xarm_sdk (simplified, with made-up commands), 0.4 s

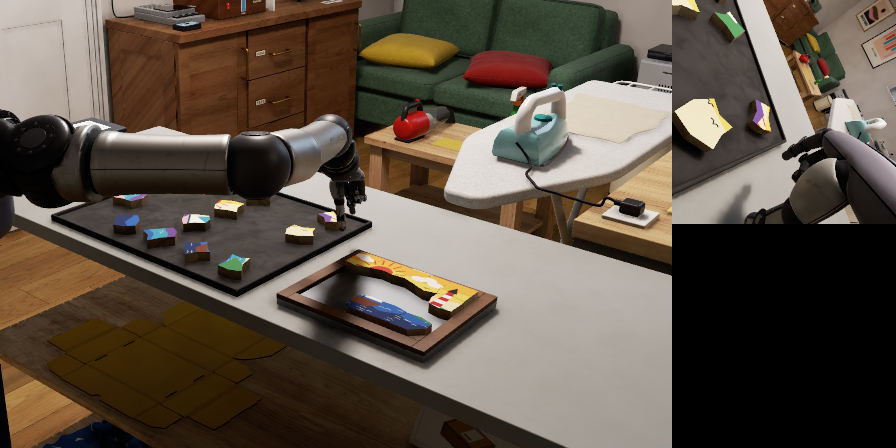R 512 -457 907, 0 -13 -99, 100 4 -1, 44, tips 12 0 105, 13 78 105, 5 36 62, -9 33 55. Base. Camera -913 -849 1522, 88 26 -39, 29 -96 3
arm.set_servo_cartesian([511.7, -456.7, 906.9, -179.7, 7.7, 92.3])
arm.set_gripper_position(466)
arm.move_thumb(12.4, 0.5, 104.6)
arm.move_index(12.8, 78.0, 105.4)
arm.move_middle(5.4, 36.4, 62.4)
arm.move_ring(-8.7, 33.5, 55.2)
base.move(0.0, 0.0, 0.0)

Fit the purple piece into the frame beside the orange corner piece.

arm.set_servo_cartesian([581.4, -411.2, 899.8, -180.1, 11.3, 115.4])
arm.set_gripper_position(469)
arm.move_thumb(12.3, -0.2, 104.6)
arm.move_middle(5.5, 36.5, 61.8)
base.move(-0.1, 0.2, 0.0)
